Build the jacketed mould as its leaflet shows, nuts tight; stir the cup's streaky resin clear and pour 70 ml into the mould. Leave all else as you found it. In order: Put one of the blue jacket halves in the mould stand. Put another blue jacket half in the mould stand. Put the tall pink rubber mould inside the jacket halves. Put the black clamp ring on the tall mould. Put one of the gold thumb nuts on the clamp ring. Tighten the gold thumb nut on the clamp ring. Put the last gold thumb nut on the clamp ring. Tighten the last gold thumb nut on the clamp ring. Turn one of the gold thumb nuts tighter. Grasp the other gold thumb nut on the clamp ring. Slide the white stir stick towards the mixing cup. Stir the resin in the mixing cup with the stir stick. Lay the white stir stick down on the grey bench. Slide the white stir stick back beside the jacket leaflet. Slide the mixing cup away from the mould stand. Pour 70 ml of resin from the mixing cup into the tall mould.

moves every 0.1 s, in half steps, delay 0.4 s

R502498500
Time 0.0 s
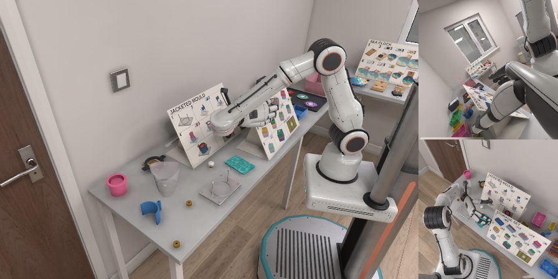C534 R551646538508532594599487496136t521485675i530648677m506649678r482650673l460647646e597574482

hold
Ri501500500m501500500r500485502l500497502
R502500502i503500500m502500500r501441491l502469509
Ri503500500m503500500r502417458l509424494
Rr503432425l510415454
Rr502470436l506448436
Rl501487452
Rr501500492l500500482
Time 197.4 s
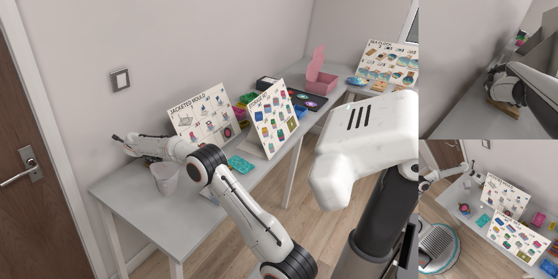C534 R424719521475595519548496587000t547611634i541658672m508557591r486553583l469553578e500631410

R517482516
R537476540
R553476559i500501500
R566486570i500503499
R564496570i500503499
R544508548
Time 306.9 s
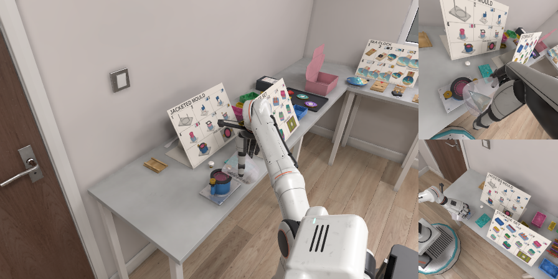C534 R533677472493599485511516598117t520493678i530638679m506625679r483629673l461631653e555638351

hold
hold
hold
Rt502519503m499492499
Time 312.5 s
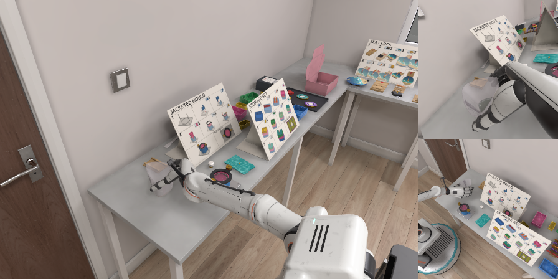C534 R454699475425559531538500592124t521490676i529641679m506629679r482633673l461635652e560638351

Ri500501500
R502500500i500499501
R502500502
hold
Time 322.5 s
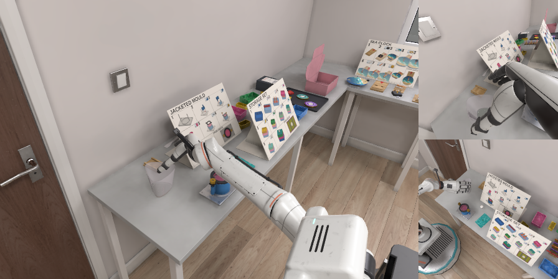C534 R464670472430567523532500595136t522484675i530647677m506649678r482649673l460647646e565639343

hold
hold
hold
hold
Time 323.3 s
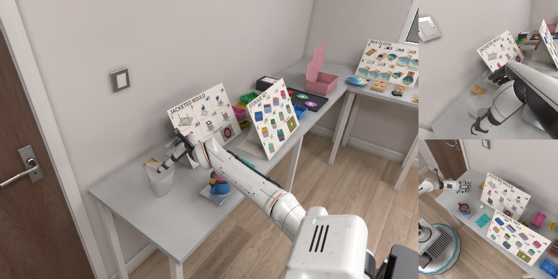C534 R464670472430567523532500595136t522484675i530647677m506649678r482649673l460647646e565639343

hold
hold
hold
hold
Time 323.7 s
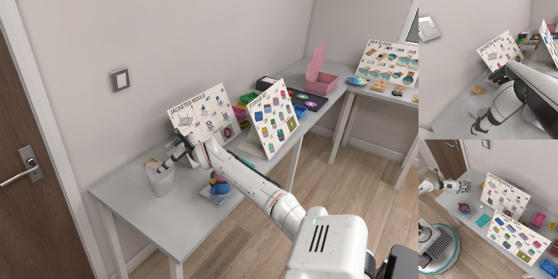C534 R464670472430567523532500595136t522484675i530647677m506649678r482649673l460647646e565639343

hold
hold
hold
hold
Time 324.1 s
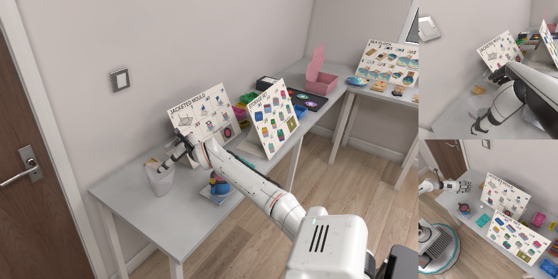C534 R464670472430567523532500595136t522484675i530647677m506649678r482649673l460647646e565639343

hold
hold
hold
hold
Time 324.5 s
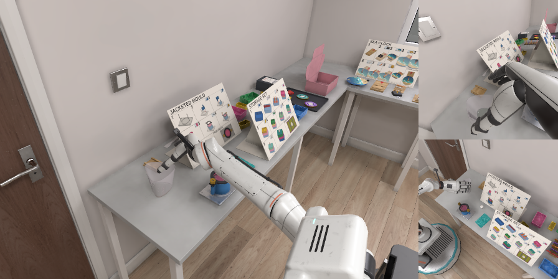C534 R464670472430567523532500595136t522484675i530647677m506649678r482649673l460647646e565639343

hold
hold
hold
hold
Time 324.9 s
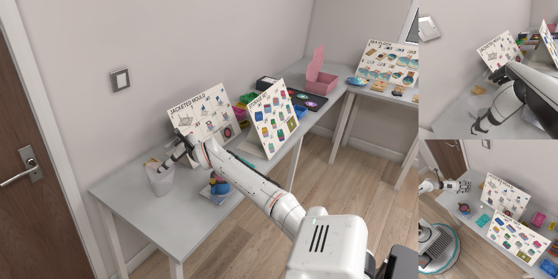C534 R464670472430567523532500595136t522484675i530647677m506649678r482649673l460647646e565639343

hold
hold
hold
hold
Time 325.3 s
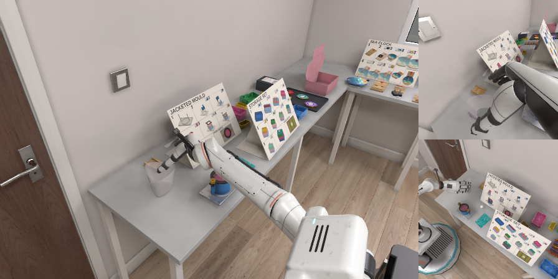C534 R464670472430567523532500595136t522484675i530647677m506649678r482649673l460647646e565639343

hold
hold
hold
hold
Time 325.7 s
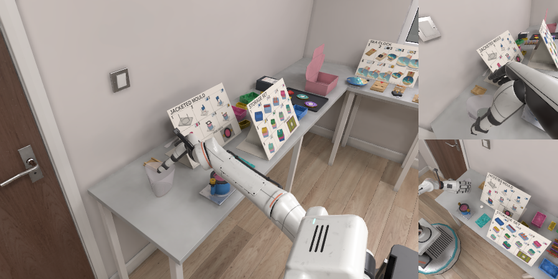C534 R464670472430567523532500595136t522484675i530647677m506649678r482649673l460647646e565639343

hold
hold
hold
hold
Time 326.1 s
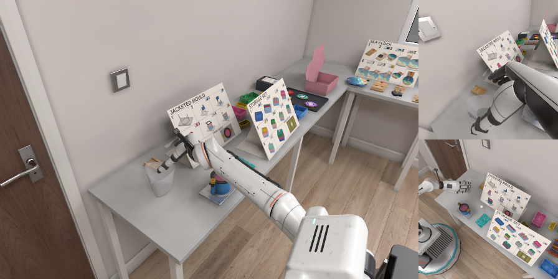C534 R464670472430567523532500595136t522484675i530647677m506649678r482649673l460647646e565639343

hold
hold
hold
hold
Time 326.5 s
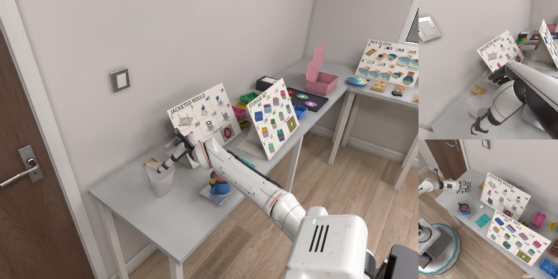C534 R464670472430567523532500595136t522484675i530647677m506649678r482649673l460647646e565639343

done
